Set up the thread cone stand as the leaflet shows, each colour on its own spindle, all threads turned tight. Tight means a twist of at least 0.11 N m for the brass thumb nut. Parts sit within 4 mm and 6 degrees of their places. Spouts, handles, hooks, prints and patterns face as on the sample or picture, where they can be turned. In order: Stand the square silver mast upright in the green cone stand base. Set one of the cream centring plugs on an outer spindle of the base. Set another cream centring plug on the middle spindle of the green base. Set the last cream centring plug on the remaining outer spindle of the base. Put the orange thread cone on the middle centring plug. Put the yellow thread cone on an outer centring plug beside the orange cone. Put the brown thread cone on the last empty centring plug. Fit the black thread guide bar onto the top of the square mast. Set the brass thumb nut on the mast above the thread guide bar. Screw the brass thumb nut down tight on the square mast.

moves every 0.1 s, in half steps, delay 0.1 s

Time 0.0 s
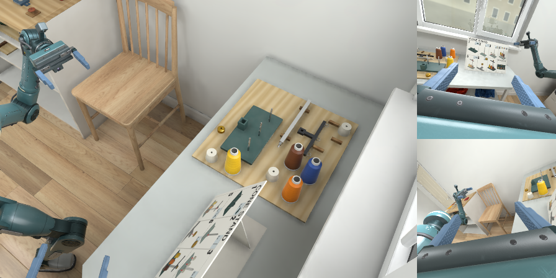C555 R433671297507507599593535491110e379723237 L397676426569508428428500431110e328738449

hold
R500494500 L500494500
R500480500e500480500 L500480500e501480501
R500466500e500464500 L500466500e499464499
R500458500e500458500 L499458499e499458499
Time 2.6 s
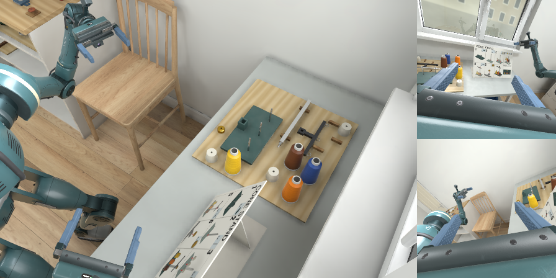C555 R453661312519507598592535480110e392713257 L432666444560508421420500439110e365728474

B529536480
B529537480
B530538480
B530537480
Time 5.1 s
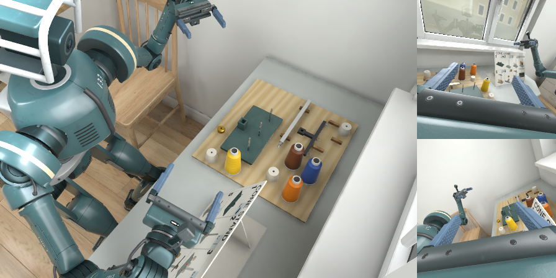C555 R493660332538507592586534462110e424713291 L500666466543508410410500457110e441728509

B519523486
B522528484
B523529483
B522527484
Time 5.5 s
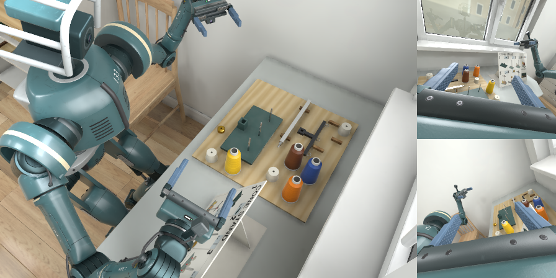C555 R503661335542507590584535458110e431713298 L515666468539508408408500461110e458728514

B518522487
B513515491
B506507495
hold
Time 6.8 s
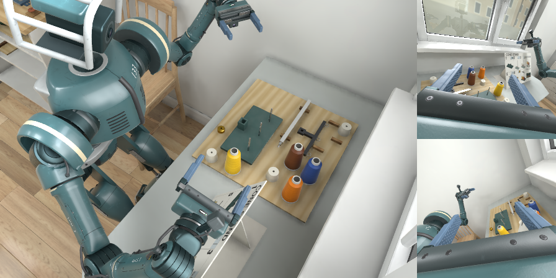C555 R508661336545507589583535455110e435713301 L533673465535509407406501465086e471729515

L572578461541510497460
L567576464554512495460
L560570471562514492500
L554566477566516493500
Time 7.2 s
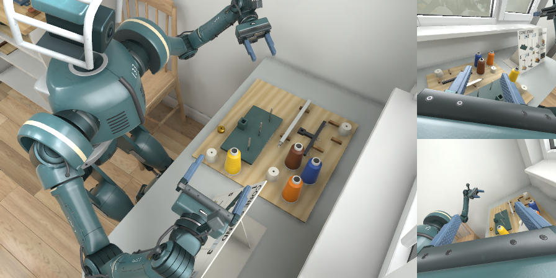C555 R508661336545507589583535455110e435713301 L548690456528538412404514476050e480716522

L550562481563516494500e559400525
L545556487561514494500e562434495
L541552491558512494500e566460474
L541548491558512494500e568474459
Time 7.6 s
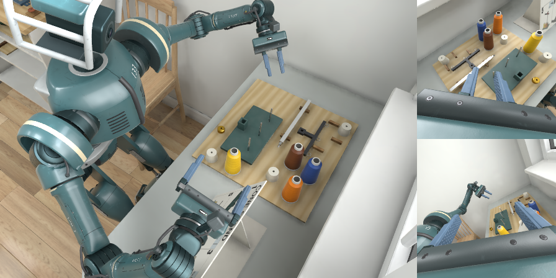C555 R508661336545507589582535455110e435713301 L559704452522573435404526498033e494700522

L544552491561514494500e572486444
L544552491563516494500e570494431
L544552491566516493500
L544550491566516493500
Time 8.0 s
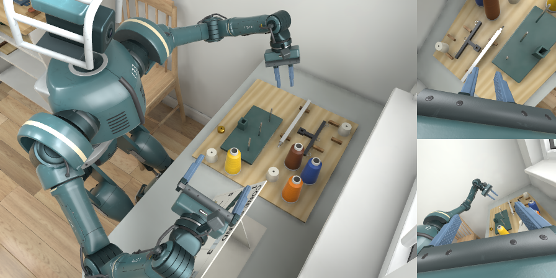C555 R508661336545507589582535455110e435713301 L568715450521594472406527522033e509698507

L542548493566516493500e550480435
L542546493565516492500e542480438
L541546494563516494500e537476436
L538550492562516495500e535470437
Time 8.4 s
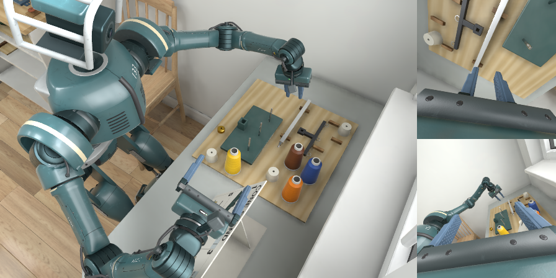C555 R508661336545507589583535455110e435713301 L578725448526595518412516545033e519694492

L538552492558514494500e528474438
L531548493544512494500e521484445
L521538495525508496500e511498461
L513526498513504498500e503506479
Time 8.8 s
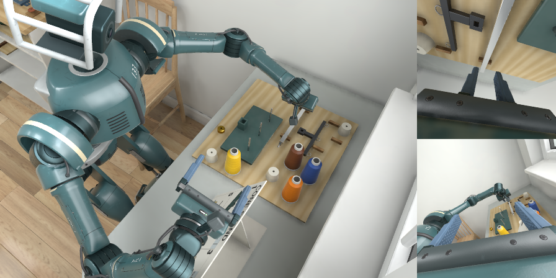C555 R508661336545507589583535455110e435713301 L585736446534581549418500557033e523690480

Le501506490
hold
hold
hold
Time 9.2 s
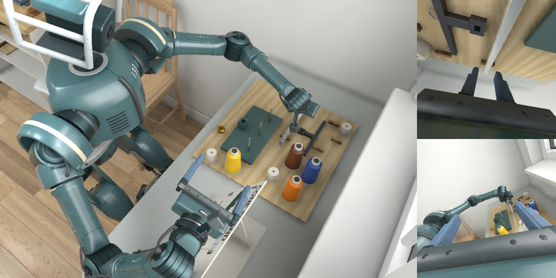C555 R508661336545507589583535455110e435713301 L586738446535579551418499558033e523691479

hold
L497508503
L497518506
L497530506
L497538506500500497500
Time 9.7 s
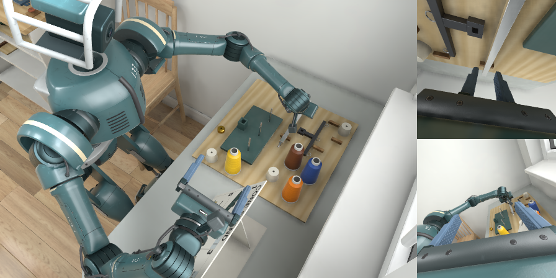C555 R508661336545507589583535455110e435713301 L586741447535579551418499558033e523692479

L499538504
L500534503
L500524500
L500514500
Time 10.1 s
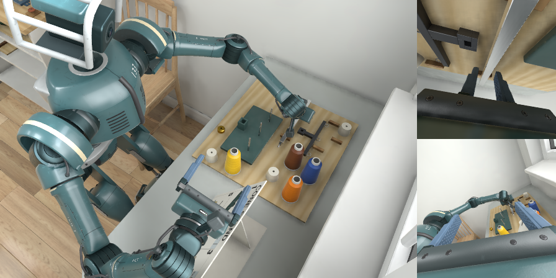C555 R508661336545507589583535455110e435713301 L586749448536578551418500558033e522695480

L500506500
hold
hold
L500498500500500500468
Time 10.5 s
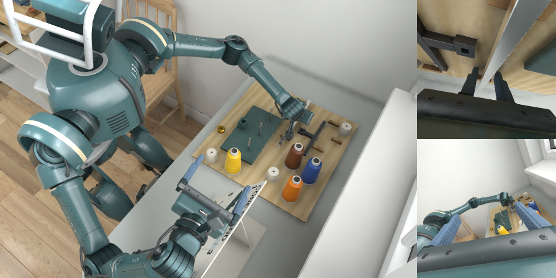C555 R508661336545507589583535455110e435713301 L586750448536578551418500558033e522696479

hold
hold
hold
hold
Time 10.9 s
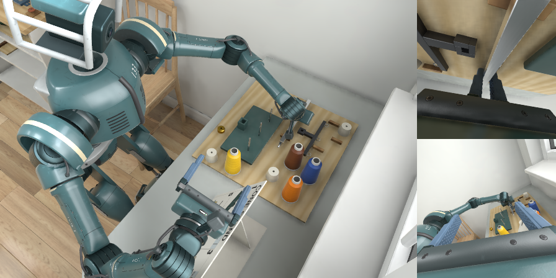C555 R508661336545507589583535455110e435713301 L586750448536578551418500558014e522695479

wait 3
L500490500
L497476503499500501500
L485454510492500506500
L467438515483500512500
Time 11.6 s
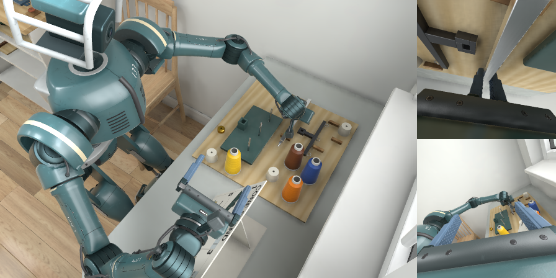C555 R508661336545507589583535455110e435713301 L585746448535579550418500558014e522693483

L448434515468500520500
L430440511457500528500
L419450504449500534500
L416458496445500539500
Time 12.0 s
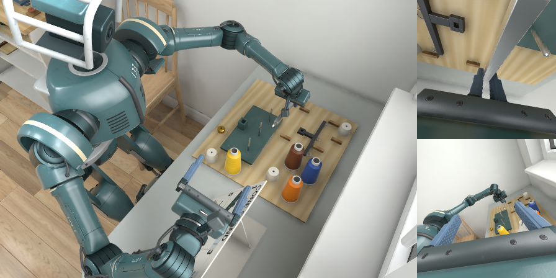C555 R508661336545507589583535455110e435713301 L573733451520594528419501558014e517688499

L415462489443500540500
L415464483442500539500
L414464478441500540500
L417466475442500539500
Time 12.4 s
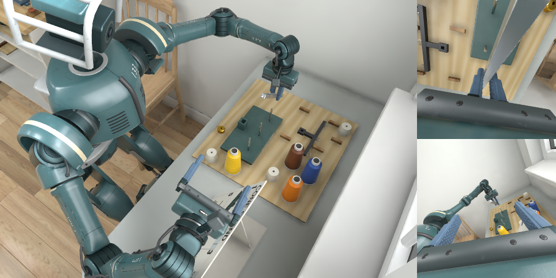C555 R508661336545507589583535455110e435713301 L554725449491599486418501558014e508687512

L420468469442500539500
L422468463442500539500
L432474453449500534500
L444482445457500528500
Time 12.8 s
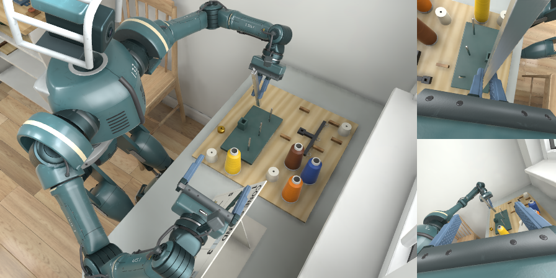C555 R508661336545507589583535455110e435713301 L536718442465578449418500557014e500687520

L461490450471500519500
L480496462485500510500
L491500478493500504500
hold
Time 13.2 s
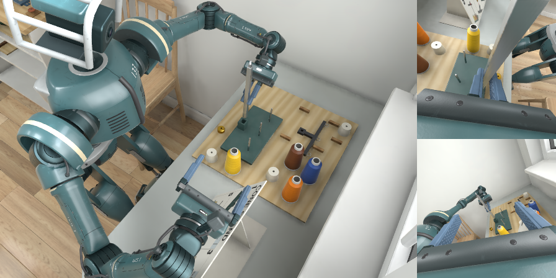C555 R508661336545507589583535455110e435713301 L529716433455562436418500557014e500690520

hold
hold
L500502500
L499504499501498501500
L497510497
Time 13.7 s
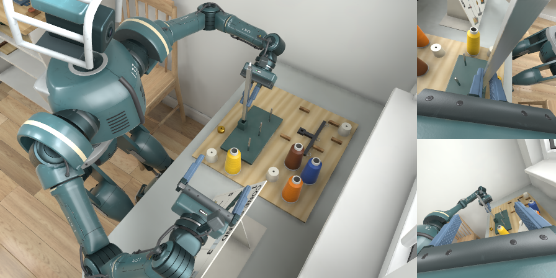C555 R508661336545507589583535455110e435713301 L529717432455562436418500557014e500690520

L497516497
L499520499
L500522500
L501526499
